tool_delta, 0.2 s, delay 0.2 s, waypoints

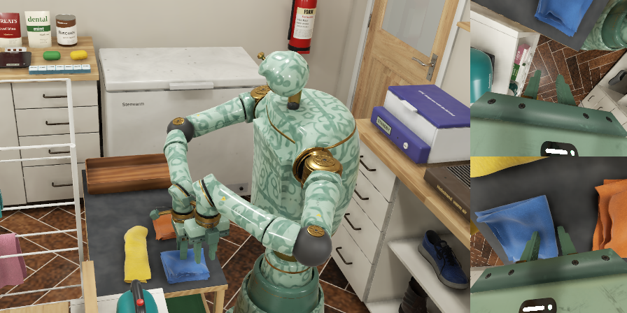R -73 1117 1315, 2 99 -10, -29 11 95, 36. L 0 962 1119, 0 100 0, 90 0 44, 31. Base. Camera 1132, 4 50 87, 100 -8 0

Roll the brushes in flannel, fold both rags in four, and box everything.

R500498502501500500493 L500500501500499499500 B500500500
